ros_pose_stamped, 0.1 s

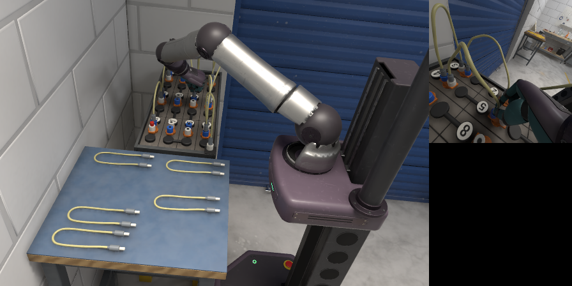R 412 -514 70, 5 -31 -95, -98 -18 1, 0, tips 16 39 124, 17 55 126, 6 44 65, -10 41 58, -22 41 53. Base. Camera 332 763 792, -2 -79 -61, -100 -5 9
pose: {position: {x: 0.4120, y: -0.5139, z: 0.0704}, orientation: {x: 0.757, y: -0.633, z: 0.122, w: 0.106}}
gripper: {position: 0.0000}
thumb: {thumb_x: 0.0163, thumb_y: 0.0392, thumb_z: 0.1243}
index: {index_x: 0.0175, index_y: 0.0554, index_z: 0.1262}
middle: {middle_x: 0.0063, middle_y: 0.0436, middle_z: 0.0649}
ring: {ring_x: -0.0096, ring_y: 0.0406, ring_z: 0.0579}
little: {little_x: -0.0216, little_y: 0.0408, little_z: 0.0527}
base: {forward: 0.0000, left: 0.0000, turn_left: 0.000}

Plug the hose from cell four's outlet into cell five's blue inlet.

pose: {position: {x: 0.4118, y: -0.5131, z: 0.0689}, orientation: {x: 0.758, y: -0.634, z: 0.116, w: 0.098}}
thumb: {thumb_x: 0.0172, thumb_y: 0.0608, thumb_z: 0.1156}
index: {index_x: 0.0200, index_y: 0.0331, index_z: 0.1168}
middle: {middle_x: 0.0063, middle_y: 0.0436, middle_z: 0.0639}
ring: {ring_x: -0.0096, ring_y: 0.0411, ring_z: 0.0573}
little: {little_x: -0.0214, little_y: 0.0412, little_z: 0.0520}
